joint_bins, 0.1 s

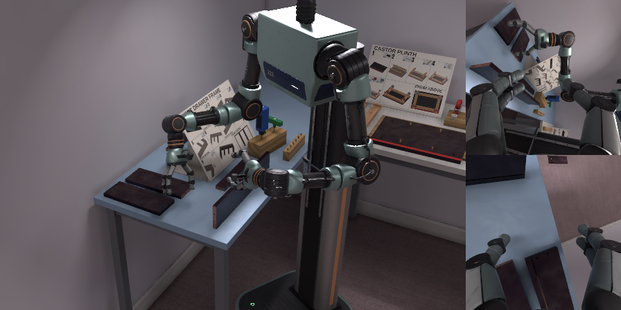R joints -1 5 98 32 -85 -18, 452 -164 109, 17 44 -88, 92 25 31, 108, tips 0 -63 146, 12 62 147, -12 62 146. L joints -10 14 113 87 -87 88, 365 69 290, 1 -96 -28, -25 -27 93, 62, tips 0 40 145, 12 -39 147, -12 -39 146. Torso joints 932. Base. Camera 1207 1403 1270, -46 -73 -51, -85 53 0

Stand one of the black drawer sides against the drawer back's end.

134 125 123 128 138 144 220 128 128 128 128 128 128 128 128 128 128 128 128 128 128 128 125 128 128 128 128 128 128 128 128 128 128 128 128 128
